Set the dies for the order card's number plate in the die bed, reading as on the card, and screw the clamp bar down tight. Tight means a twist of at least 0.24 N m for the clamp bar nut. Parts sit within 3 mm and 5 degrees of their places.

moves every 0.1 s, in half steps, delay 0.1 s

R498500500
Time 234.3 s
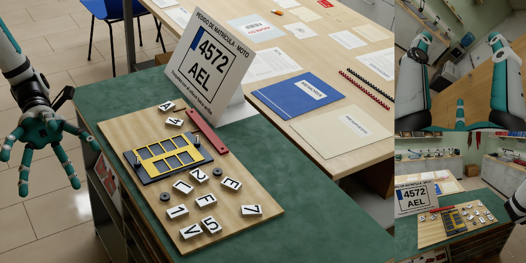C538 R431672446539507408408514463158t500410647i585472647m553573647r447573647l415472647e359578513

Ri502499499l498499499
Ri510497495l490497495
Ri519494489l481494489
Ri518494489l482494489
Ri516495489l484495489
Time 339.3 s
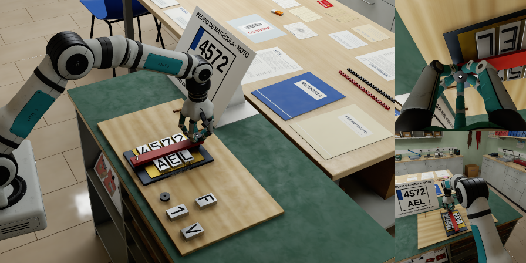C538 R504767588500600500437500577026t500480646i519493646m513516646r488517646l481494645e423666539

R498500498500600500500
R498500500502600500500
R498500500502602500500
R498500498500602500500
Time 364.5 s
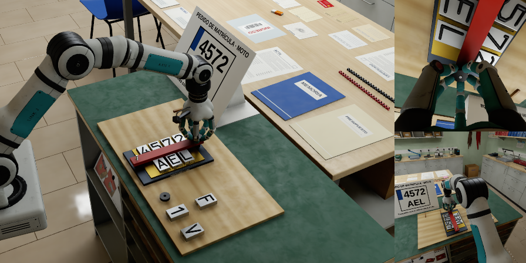C538 R504768588500600500528500596026t500479647i520493646m512518646r489517646l481494646e423667539

R498496498500600500500
R498496498500602500500
R498496498500602498500
R498496498500600498500
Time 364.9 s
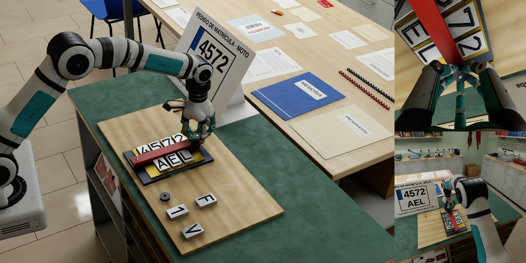C538 R504768588500600499588501548026t500479647i520493646m512518646r488517646l481494646e423666539

R498496498502600500500
R498496498502602500500
R498496498500602500500
R498496498500602500500
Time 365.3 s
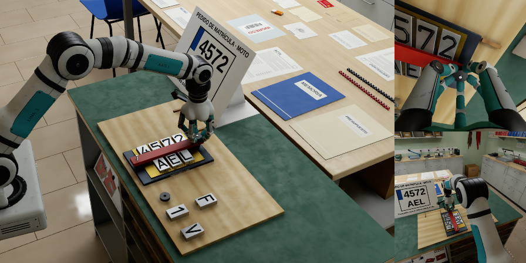C538 R504768588500600500596500473026t500479646i520494646m512518646r488517646l481494646e423666539

R498496498500602500500
R498496498500600500500
R498496498500600500500
R498496498500602498500i491505495m496492496r504488494
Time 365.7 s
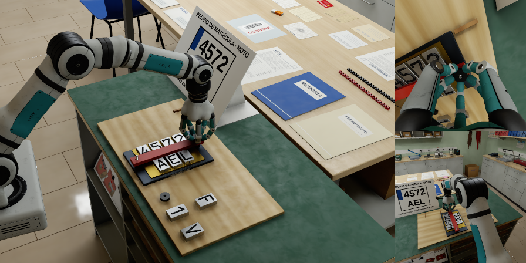C538 R504768588500600500550500413026t500479646i520494646m512518646r488517646l481494646e423667539

R498496498500602498500
R498496498500600500500
R498496498500600500500
R498496498500602500500
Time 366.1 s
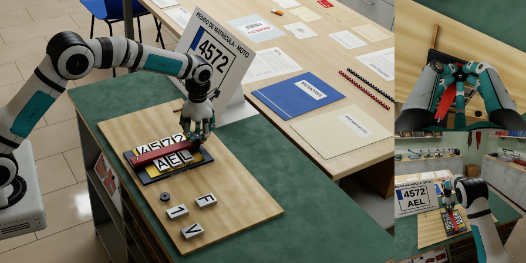C538 R504768588500600500475500403026t500479646i520494646m512518646r488517646l481494646e423666539

R498496498500594500500
R498496498500558500500
R498496498500520500500
Rt500508496i493504496m497493497r503489495l508503496
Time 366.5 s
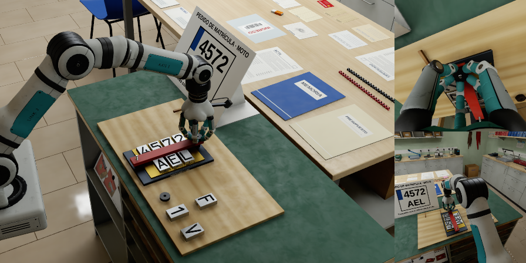C538 R504768588500600500428500431026t500479647i520494646m512518646r488517646l481494646e423667539

Rt500507497i494503497m498495498r502491496l507503497
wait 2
R498494498t500504498i497502498m499497499r501495498l504501498
Rt500501500i499500500m500499500r501500500l500500499
Rt500499500i501500500m500501500r500501500l499500500
R498494498500494500500m500501500r499500500
R498494498500458500500t500499499i501500499m501501499r499500499l499500499
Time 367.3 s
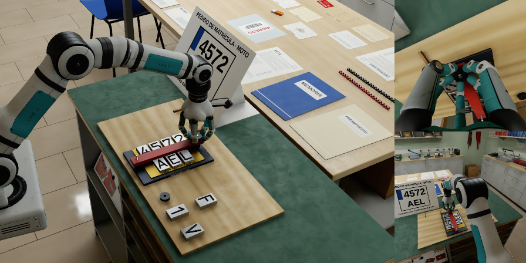C538 R504767588500600500428500431030t500477647i521493647m513519647r487518647l479493646e423666539

R499496496500418500500r499501499l499500499
R499498496502402500500t500495500i505498500m504504500r497504500l495499500
R498500498502400500500i505498500m503503500l494498500
R498498498500400500500l496498500
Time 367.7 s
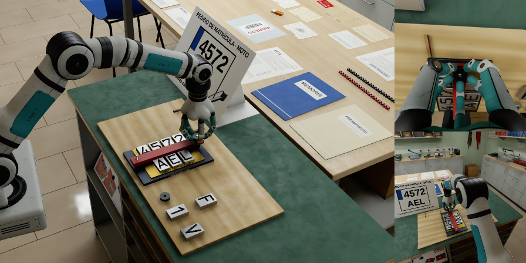C538 R504767588500600500480500402035t500474647i524493646m515521646r485520646l476493646e423666539

R498498498500400500500m501500500r499502500l498499500
R498498498500400500500l500500501
R498498498500400500500m500500501l500500501
R498498498500398500500
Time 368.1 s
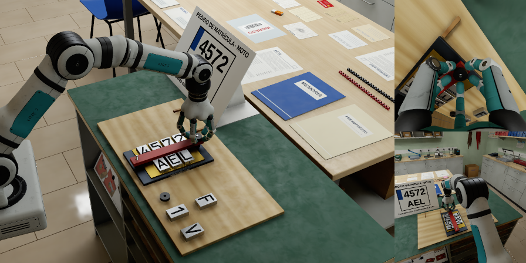C538 R504767588500600500546500411039t500472647i527491646m517522646r484522646l473491646e422666539

R500498498500398500500i499500500
R500498498500400500500
R498498498500400500500
R498498498500400500500
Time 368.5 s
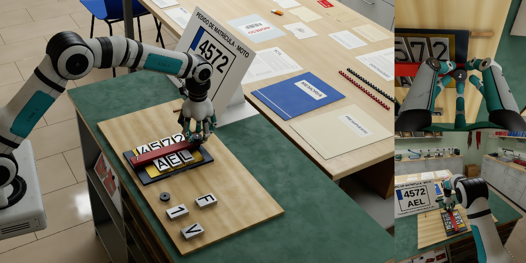C538 R504767588500600500598500478040t500472647i527491646m516523647r484523646l473491647e422666539

R498498498500400500500
R498498498500400500500
R498498498500400502500
R498498498500400502500
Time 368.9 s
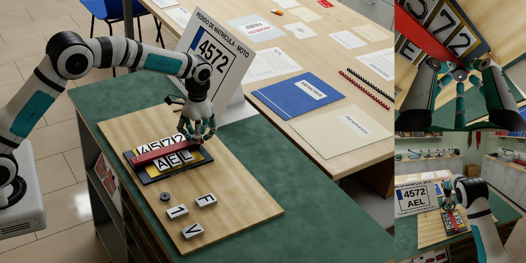C538 R504767588500600500585500553040t500472647i526491646m516523647r484523646l473491647e422666539

R498498498500400500500
R499496496502400500500
R498496498500398500500
R500498498500398500500
